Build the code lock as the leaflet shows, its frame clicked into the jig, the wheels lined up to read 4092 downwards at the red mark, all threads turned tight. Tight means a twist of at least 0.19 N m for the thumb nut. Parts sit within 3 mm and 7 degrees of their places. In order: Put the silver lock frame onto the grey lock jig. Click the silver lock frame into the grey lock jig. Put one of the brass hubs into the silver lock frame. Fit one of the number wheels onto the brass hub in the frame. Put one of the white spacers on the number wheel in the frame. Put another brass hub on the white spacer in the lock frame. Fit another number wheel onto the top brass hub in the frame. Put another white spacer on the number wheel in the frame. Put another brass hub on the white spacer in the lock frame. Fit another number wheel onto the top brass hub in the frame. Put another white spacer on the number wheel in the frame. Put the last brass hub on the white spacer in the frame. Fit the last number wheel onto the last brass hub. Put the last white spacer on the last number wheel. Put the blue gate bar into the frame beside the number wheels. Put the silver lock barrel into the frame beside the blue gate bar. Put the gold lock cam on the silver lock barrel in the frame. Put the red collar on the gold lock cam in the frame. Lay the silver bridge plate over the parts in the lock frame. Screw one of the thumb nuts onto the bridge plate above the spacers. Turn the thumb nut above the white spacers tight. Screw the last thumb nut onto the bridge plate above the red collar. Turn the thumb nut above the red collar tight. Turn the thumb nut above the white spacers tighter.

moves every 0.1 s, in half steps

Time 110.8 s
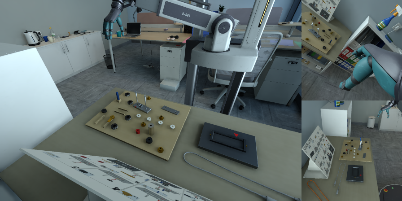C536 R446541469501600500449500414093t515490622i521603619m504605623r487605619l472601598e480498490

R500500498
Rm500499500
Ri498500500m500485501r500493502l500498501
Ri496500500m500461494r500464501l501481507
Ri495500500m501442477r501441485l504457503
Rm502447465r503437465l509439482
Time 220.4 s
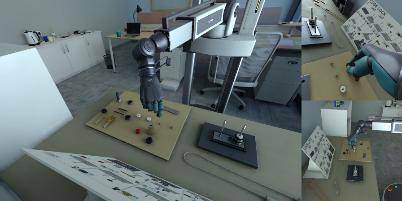C536 R503588348509600502513501401000t515540621i516563622m507533573r492529566l483531558e508534392

R629474458500504498500
R629474456500506498500
R629474456
R629474458500504498500
R629474458500504498500
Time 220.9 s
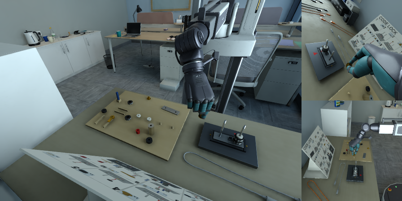C536 R543580335509600502508501400000t515540621i516563622m507533573r492529566l483531558e540528385

R625474458500504498500
R615478461500504498500
R602484466
R571500479498502498500
R535516487
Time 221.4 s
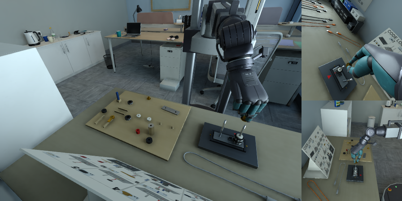C536 R569577327509600502505501400000t515540621i516563622m507533573r492529566l483531558e565524378

R514526495
R504528498500500498500
R500518500
hold
R496500500
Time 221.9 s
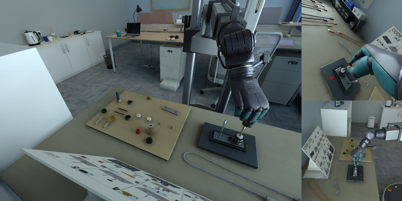C536 R571581327510600502505501400000t515540621i516563622m507533573r492529566l483531558e566529377

hold
hold
hold
hold
R496500500
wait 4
R498502500498500500500
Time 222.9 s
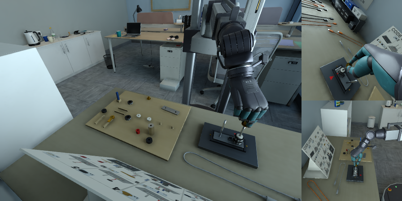C536 R570581327510600502505501400000t515540621i516563622m507533573r492529566l483531558e566529378

R498506500
R498508500
R498510500t502506498i501493499r500501498
R498512500
R498512500
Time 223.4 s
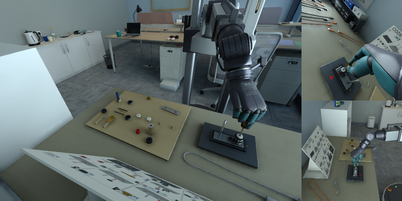C536 R570584327509600501505500400000t516540622i516562622m507533573r492529566l483531558e566531378

R498510500
R498508500
R498506500
hold
hold
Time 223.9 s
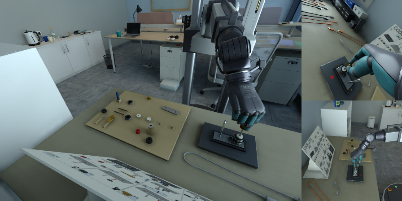C536 R570585327509600501505500400000t516539622i516562622m507533573r492529565l483531558e566532378

R498520500t500510496i501491498m500500499
R498538500t500511496i501490498m500500498l501500500
R498542500t500512496i501488497r499500498l501500499
R498534500t501509497i501491498r500500498
R498520500t501503499i501497500m500500501r500500499l500500501
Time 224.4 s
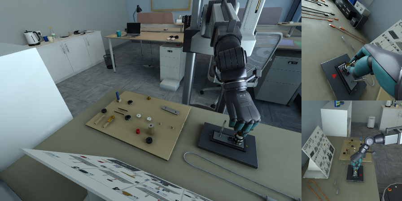C536 R570594327509600501505500400000t516540622i516562622m507533571r492529565l483531557e566539378

R498506500t500499500i500501500r500500501l500500501
hold
Rt500499499i500501500
Rt500499499i500501500
R498500500t500497499i499503500
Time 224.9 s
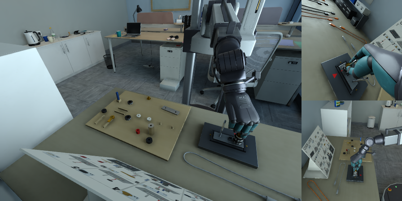C536 R570594327509600501505500400000t516538621i516564623m507533572r492529566l483531558e566540378

Rt500492500i499506500m500501503r500500503l500500504
Rt500492501r499501507
Ri500502500m500500508r499501507l500501509
Rt499497500i500499500m500501506r499501507l500501505
Ri500498500l500501505
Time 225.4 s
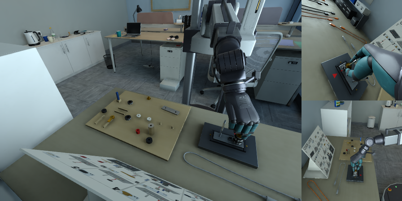C536 R570594327509600501505500400006t515530622i515568623m507534580r491530575l482532565e566540378

Ri500498500m499501503r500501503
Rt500499500m499501503r500501503l500500505
hold
R498496500m500501503
R498482500m500501503l500501501
R498464500l500501501
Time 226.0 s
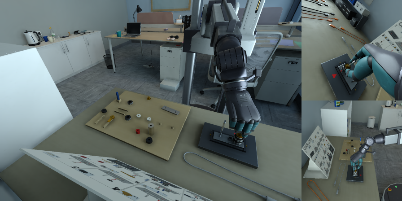C536 R570592327509600501505500400007t515529622i515567623m506536585r491531579l482532570e566538378

R498442500m500501502
R494430500500504500500t500497500i500503500
R471450510500524500500t500494500i500505500m500500501
R443480520500548500500i500505500m500500501
R420502530502566500500
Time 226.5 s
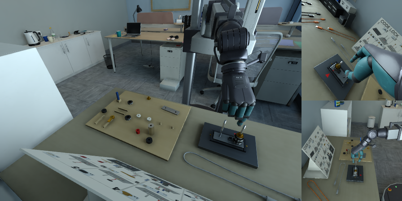C536 R562580330509600498481500402015t515524622i515571623m506536587r491531579l482532570e566528382

R408514535502578500500
R402518536500584500500
R400520536500586502500
R402520536500584502500
R400520536502586502500
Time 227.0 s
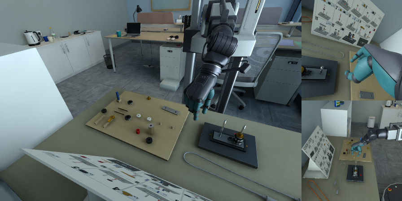C536 R536585340507599492417501444016t515523622i515572623m506536587r491531579l482532570e562531386

R400520536502586502500
R400520536502586504500
R402520536502586504500
R402520536502586502500
R402520534502584502500
